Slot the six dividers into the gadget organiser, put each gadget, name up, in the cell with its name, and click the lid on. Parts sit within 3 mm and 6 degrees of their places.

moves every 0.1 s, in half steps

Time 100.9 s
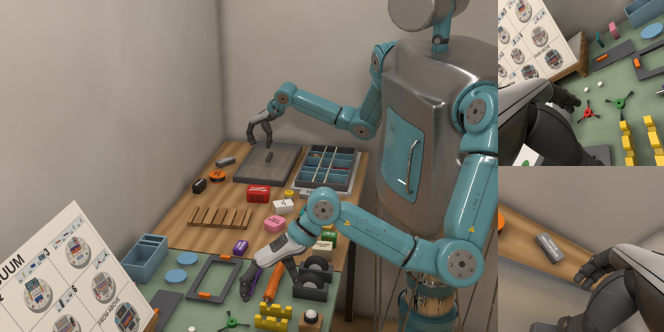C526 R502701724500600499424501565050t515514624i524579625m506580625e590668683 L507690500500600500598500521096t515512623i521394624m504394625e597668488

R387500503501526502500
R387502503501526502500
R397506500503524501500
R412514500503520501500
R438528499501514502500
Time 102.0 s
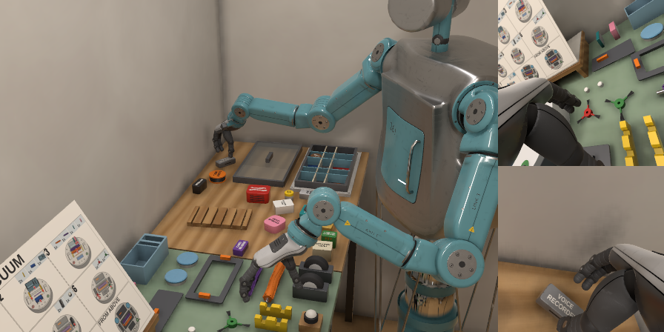C526 R473708724500600500441500580050t515514624i524579625m506580625e556658677 L507690500500600500598500521096t515512623i521394624m504394625e597668488

R500512500t500505500i500495500m500495500
R500524500
R500528500t500505500i500495500m500495500
R499526498t500504500i500495500m500495500
R499524498t500504500i500495500m500495500
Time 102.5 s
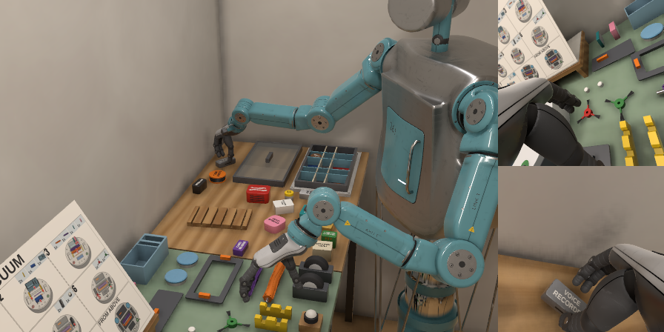C526 R473714724500600500441500580039t515519624i524573625m506574625e555658676 L507690500500600500598500521096t515512623i521394624m504394625e597668488

R500520500t500504500i500496500m500495500
R500512500t500504500i500496500m500495500
Rt500504500i500496500m500495500
Rt500504500i500496500m500495500
Rt500505500i500496500m500495500
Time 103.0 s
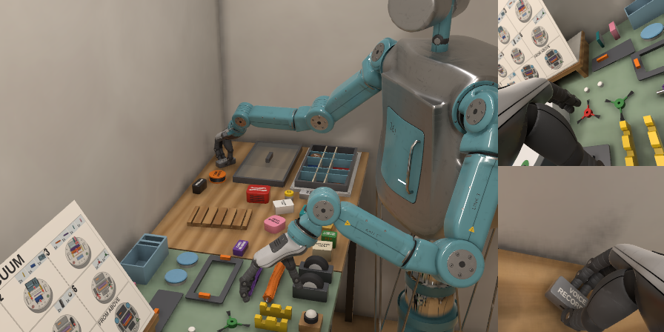C526 R473716724499600500440500580027t515524625i524566625m506566626e554658676 L507690500500600500598500521096t515512623i521394624m504394625e597668488

Rt500500499i500498500m501500500
Rt500504499m500499499
Rt501509498i499497499m500497498
R500498500t501512498i499496499m500495498
R500484500
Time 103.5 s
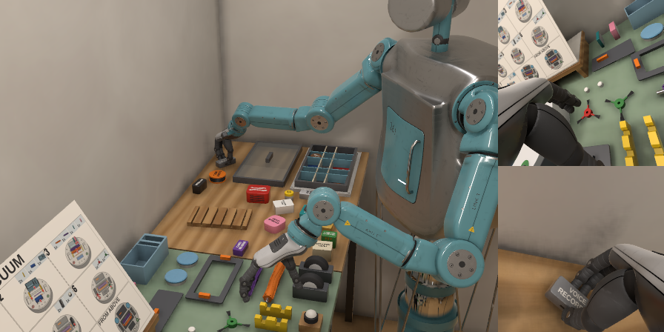C526 R473716724500600500440500580025t515526624i524566625m507565625e555658676 L507690500500600500598500521096t515512623i521394624m504394625e597668488

R500466500i499495499m500494499
R504450500502498499500
R513444499500496500500m499494498
R542448490500490500500
R573458482499482498500
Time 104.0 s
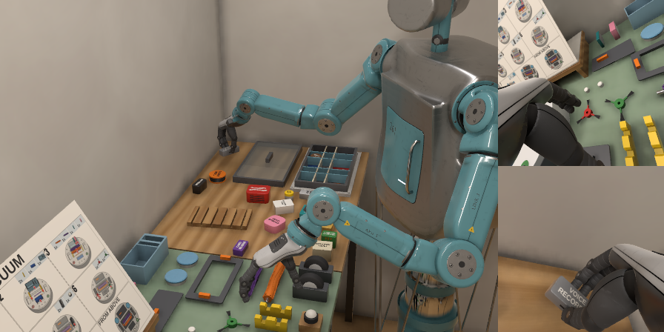C526 R477704723499600500438499578024t515526624i523566626m506565625e561661678 L507690500500600500598500521096t515512623i521394624m504394625e597668488

R595476477499478498500
R603492475500478500500
R607502474499478498500
R607502476499476498500
R607502476499476498500
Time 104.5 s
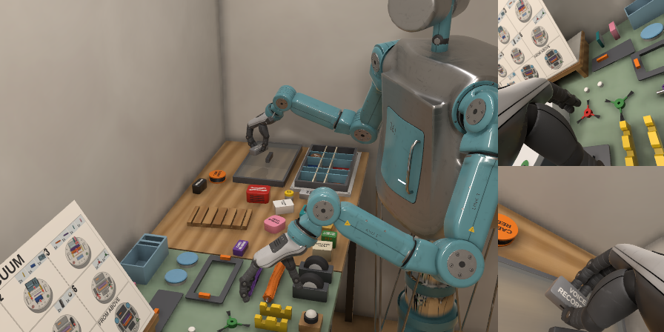C526 R506701716499600501422499562024t515526624i523566626m506565625e590670680 L507690500500600500598500521096t515512623i521394624m504394625e597668488

R608502473497476499500
R608502473497478499500
R607502476499478498500
R607502476499476498500
R607502474499476498500
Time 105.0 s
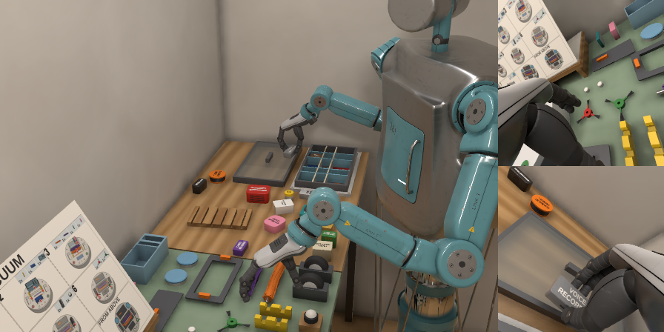C526 R532701710500600501411499546024t515526624i523566626m506565625e620668677 L507690500500600500598500521096t515512623i521394624m504394625e597668488

R605502475498478501500
R601502476498478501500e610442481
R590502481499482498500e599430495
R574504484499486498500e575440490
R551512488
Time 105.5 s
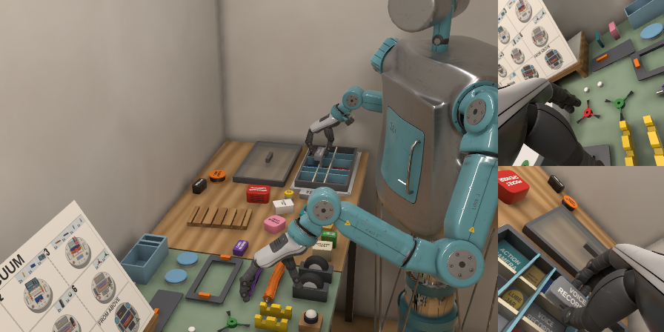C526 R558702704500600501404500529024t515526624i523566626m506565625e646654672 L507690500500600500598500521096t515512623i521394624m504394625e597668488

R536518492500496500500
R520514495
Rt499510497m500495498
hold
hold
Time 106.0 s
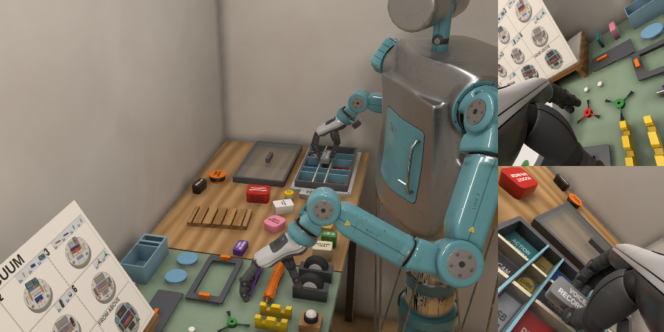C526 R561704703500600501404500527024t514526624i523565626m506565625e650652668 L507690500500600500598500521096t515512623i521394624m504394625e597668488

R498508501495498498500
R496516502491494500500
R496518502
R498518501
R500514500
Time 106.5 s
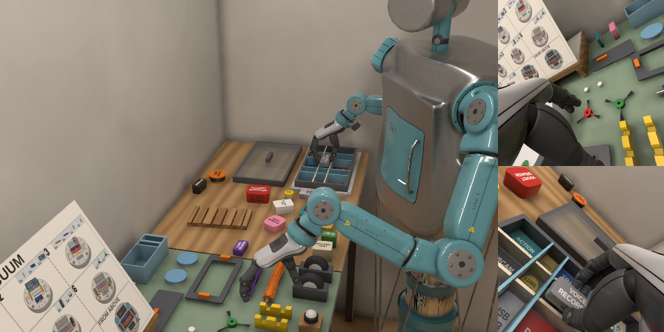C526 R560708703500600497403501525024t514526624i523565625m506565625e649652671 L507690500500600500598500521096t515512623i521394624m504394625e597668488

R500512500
hold
Rt501510498i500495498
R500500500
hold
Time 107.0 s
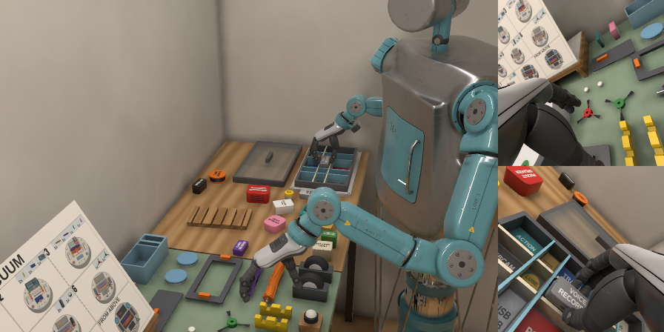C526 R560709703500600497403501525024t514525624i524565625m506565625e649653670 L507690500500600500598500521096t515512623i521394624m504394625e597668488

Rt501508499i500497500m500496499
Rt500503500i500499500m500499500
Rt500499500i500501500m500501500
Ri500501500m500502500
Rt500499500i500502500m500502500
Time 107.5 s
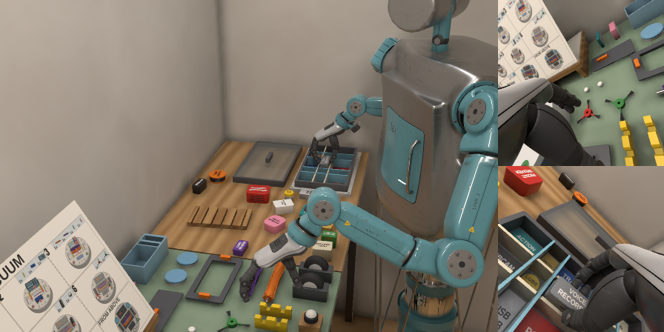C526 R560709703500600497403501525028t514523624i524566625m506566625e649653670 L507690500500600500598500521096t515512623i521394624m504394625e597668488

Rt500498500i500503500m500503500
Rt500494500i500507500m500508500
Rt500489500i500512500m500513500
Rt501485500i500516500m500516500
Rt501483500i500517500m500517500
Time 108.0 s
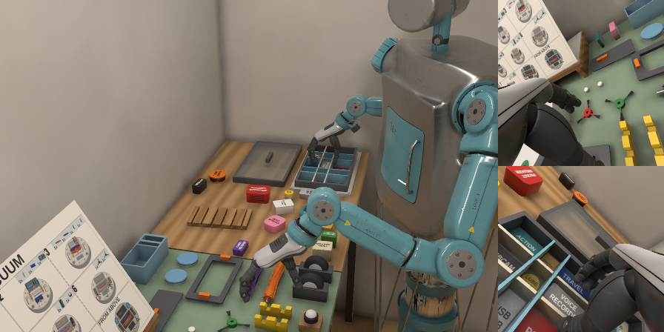C526 R560709703500600497403501525051t514513625i524579625m506580625e649653670 L507690500500600500598500521096t515512623i521394624m504394625e597668488

Rt501486500i500515500m500514500
Rt500492500
hold
hold
R498496501
R488476499
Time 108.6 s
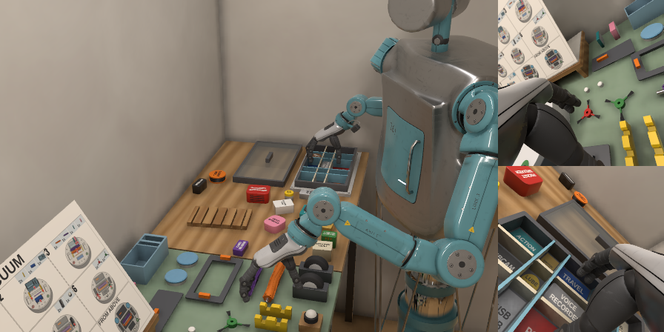C526 R560709703500600497403501525078t515500625i524594625m506593625e649653670 L507690500500600500598500521096t515512623i521394624m504394625e597668488

R475456498
R447460495
R422476492
R401488490500502500500
R392496490502502499500
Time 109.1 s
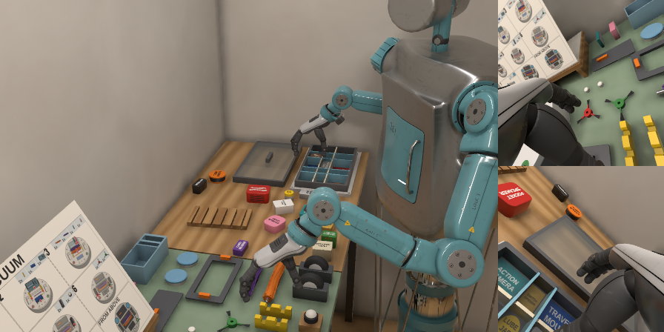C526 R547702702500600497403501525078t515500625i524594625m506593625e637658679 L507690500500600500598500521096t515512623i521394624m504394625e597668488

R387498488
R387498488
R388498489501502502500
R388500489503502501500
R387500488
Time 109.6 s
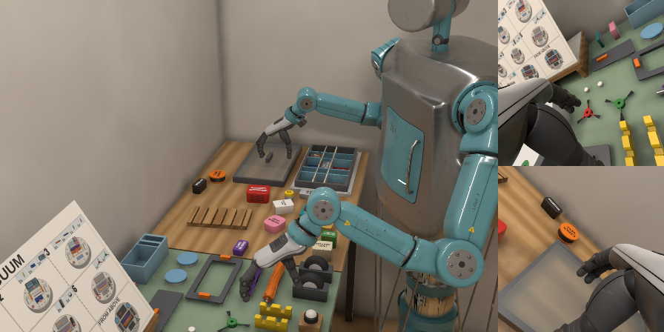C526 R515701699501600498404501527078t515500625i524594625m506593625e609665687 L507690500500600500598500521096t515512623i521394624m504394625e597668488

R387498488
R389498487501500502500
R389500487
R389500487501502502500e393494476
R391502488
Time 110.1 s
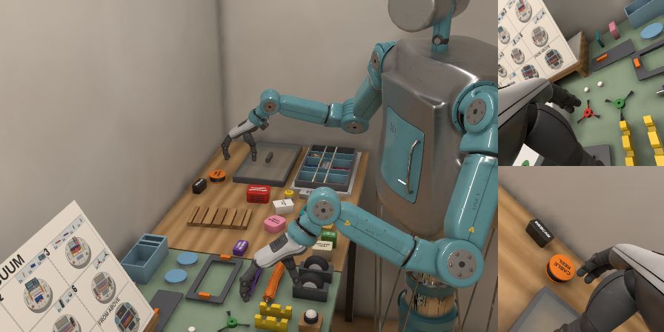C526 R488701696501600499404501527078t515500625i524594625m506593625e579664686 L507690500500600500598500521096t515512623i521394624m504394625e597668488

R405508488503500501500
R423514491
R453528493
R476538495
R491530495499500503500
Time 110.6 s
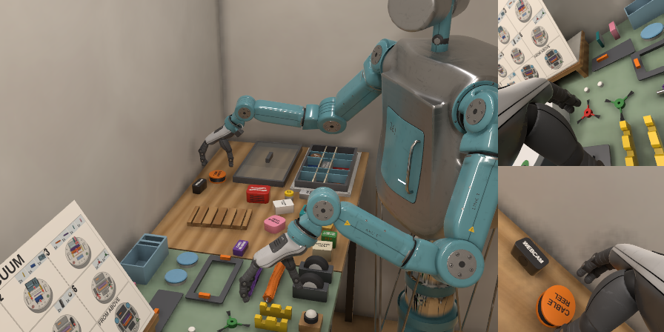C526 R468705694501600500404501528078t515500625i524594625m506593625e562661680 L507690500500600500598500521096t515512623i521394624m504394625e597668488

hold
hold
hold
R500514500t500504500i500495500m500495500
R500526500
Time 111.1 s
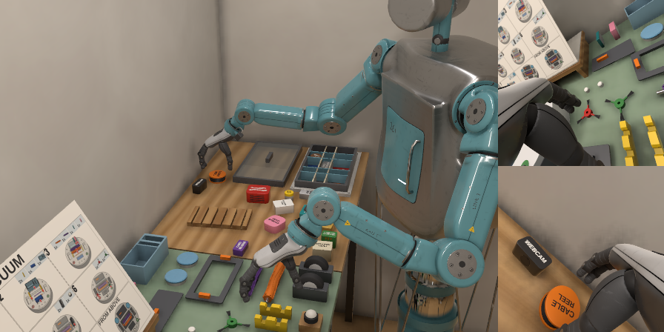C526 R467709694500600500404500528077t515501625i524593625m506593626e562662679 L507690500500600500598500521096t515512623i521394624m504394625e597668488

R500532500t500504500i500495500m500495500
R500532500t500504500i500495500m500495500
R500528500t500504500i500495500m500495500
R500522500t500504500i500495500m500495500
R500512500t500504500i500495500m500495500
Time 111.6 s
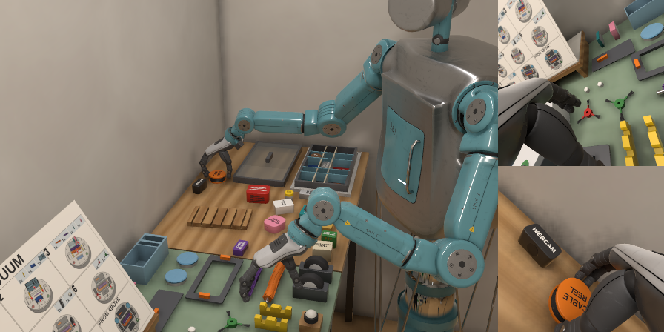C526 R467716694500600500404500528062t515507625i524584625m506584626e562662677 L507690500500600500598500521096t515512623i521394624m504394625e597668488

Rt500504500i500495500m500495500
Rt500504500i500495500m500495500
Rt500504500i500495500m500495500
Rt500499500i500499500m500499500
Rt500504500i500499500m500498499
Rt501509500i499497500m500497499
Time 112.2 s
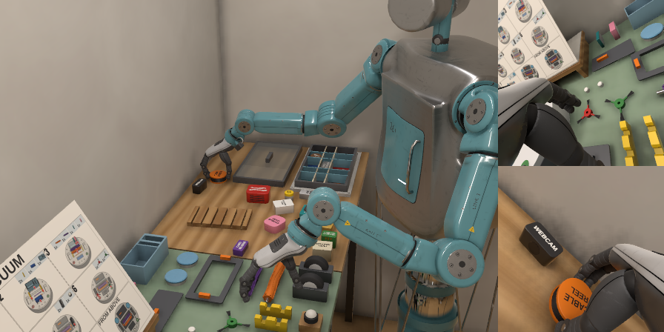C526 R467717694500600500404500528055t515509625i524579626m506579626e562663677 L507690500500600500598500521096t515512623i521394624m504394625e597668488

R500498500t501512499i499496499m500495498
R500484500m500495499
R500466500t500511499i500494499m500494499
R504452500500498500500
R512446497500492500500
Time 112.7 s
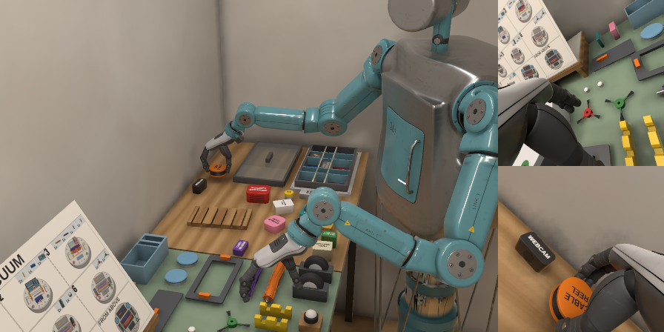C526 R468709694500600500404500527052t515511624i524579625m506579625e563662679 L507690500500600500598500521096t515512623i521394624m504394625e597668488

R540448491500478500500
R570456486500462500500
R595474481500454500500
R604490477499450498500
R607498476499450498500
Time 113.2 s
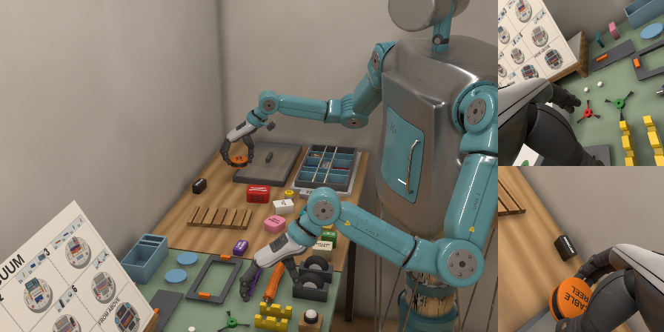C526 R489701689500600501400500491052t515511624i524578625m506579625e582661690 L507690500500600500598500521096t515512623i521394624m504394625e597668488

R606500476499450498500
R606502478499450498500e588484524
R606502478499450498500e584484517
R608502477497450499500
R608502477497450499500
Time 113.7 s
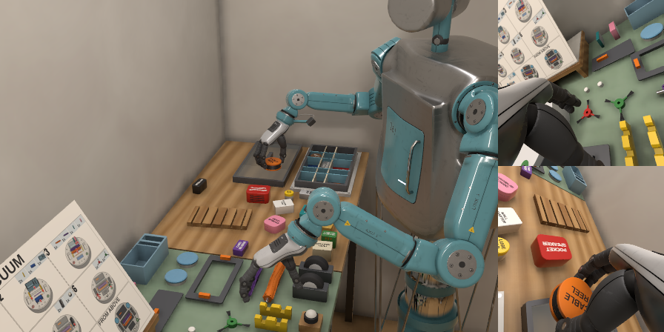C526 R517701683499600500415499448052t515511624i524578625m506579625e605657696 L507690500500600500598500521096t515512623i521394624m504394625e597668488

R606500478499450498500
R606500478499450498500
R607502476499450498500
R608502477499450498500
R606502478499450498500
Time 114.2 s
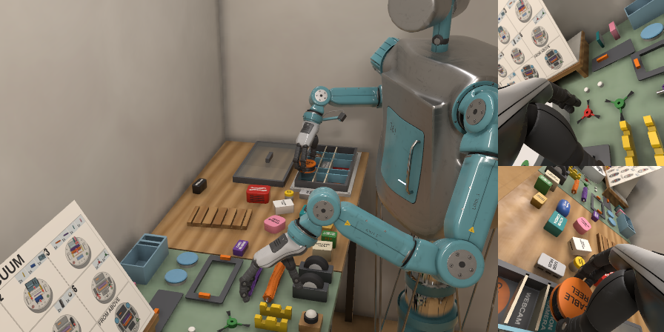C526 R545701677499600500446500416052t515511624i524578625m506579625e624650696 L507690500500600500598500521096t515512623i521394624m504394625e597668488

R600502479499452498500
R588504482499458498500
R572506485499468498500
R554512489500482500500
R539516493499492498500
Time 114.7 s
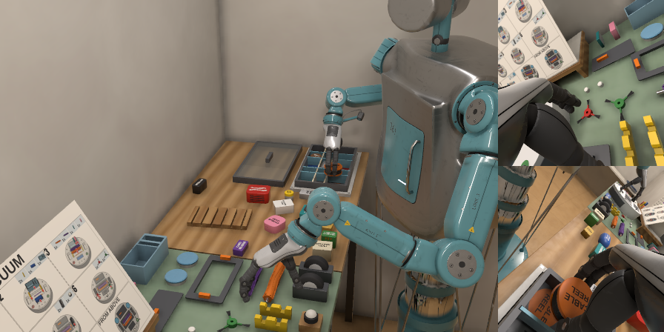C526 R564703672499600500472500404052t515511624i524578625m506579625e636643694 L507690500500600500598500521096t515512623i521394624m504394625e597668488

R521512497
R506506499
hold
hold
R500510496502500504500
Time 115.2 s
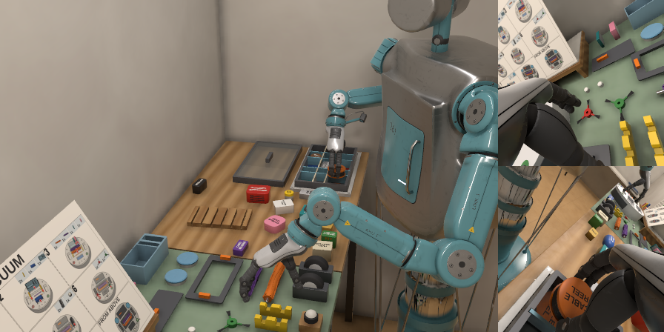C526 R566705672500600500473500404052t515511624i524578625m506579625e638643693 L507690500500600500598500521096t515512623i521394624m504394625e597668488

R499518494502500505500
R498520496
R497516499
R500512500
R500510500
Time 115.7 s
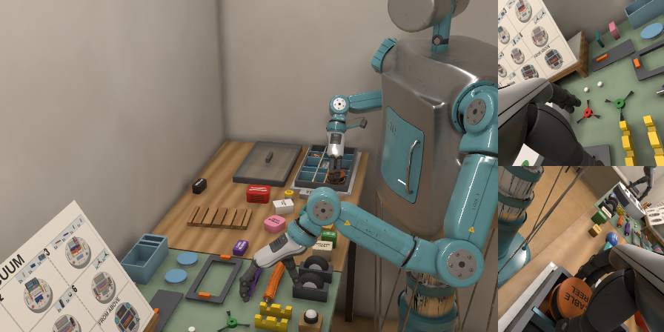C526 R566709671498600501473500404052t515511624i524578625m506579625e638645691 L507690500500600500598500521096t515512623i521394624m504394625e597668488

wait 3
Rt501506500i499497500m500497500
Rt500499500i500499500m500499500
Ri500501500m500501500
Rt500499500i500502500m500502500
Rt500499500i500503500m500503500
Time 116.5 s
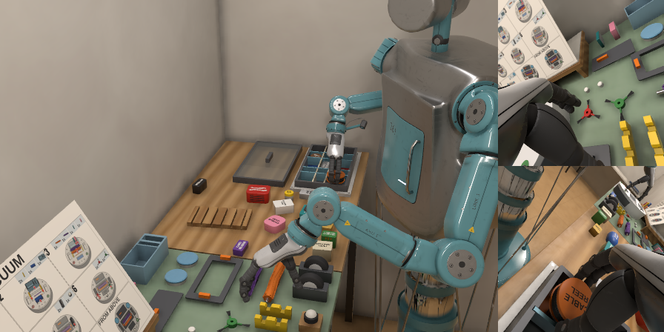C526 R566709671498600501473500404055t515509624i524579625m506579625e638645691 L507690500500600500598500521096t515512623i521394624m504394625e597668488

Rt500498500i500503500m500503500
Rt500495500i500509500m500509500
Rt500497500i500510500m500510500
Ri499508500m500509500
Ri499501500m500504500
